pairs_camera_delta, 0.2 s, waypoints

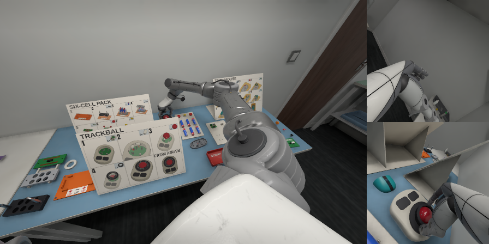R -128 -38 884, -1 72 69, -89 31 -34, 35, tips 13 14 134, 17 82 135, 7 49 67, -11 47 60. L -579 158 14, -94 -17 30, 34 -65 68, 104, tips 9 10 133, 25 -112 135, 6 -113 135, -11 -113 131. Base. Head -46 43. Camera 637, 0 -72 -69

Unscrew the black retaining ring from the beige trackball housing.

R: position x=+0 y=+0 z=+0 rotation rx=-0.6 ry=-8.7 rz=-9.0 grip=-15 thumb thumb_x=+2 thumb_y=+28 thumb_z=-5 index index_x=+3 index_y=-30 index_z=-8 middle middle_x=+0 middle_y=+0 middle_z=+0 ring ring_x=+0 ring_y=+0 ring_z=+0 | L: position x=-1 y=+0 z=+0 rotation rx=+0.1 ry=+0.0 rz=+0.0 thumb thumb_x=+0 thumb_y=+0 thumb_z=+0 | head pan=+0.1 tilt=+0.0
